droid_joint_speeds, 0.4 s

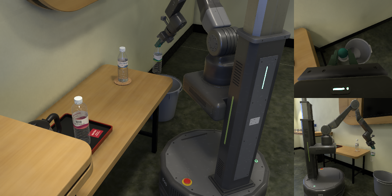R joints 1 58 81 71 17 88, 674 30 628, 56 26 -79, 43 -90 0, 30. Torso joints 298. Camera -1026 803 1408, 78 -32 -53, -37 -93 2

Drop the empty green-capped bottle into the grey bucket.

[0.16, 0.52, -0.48, 0.14, -0.02, -0.13, 1.00, 0.000]
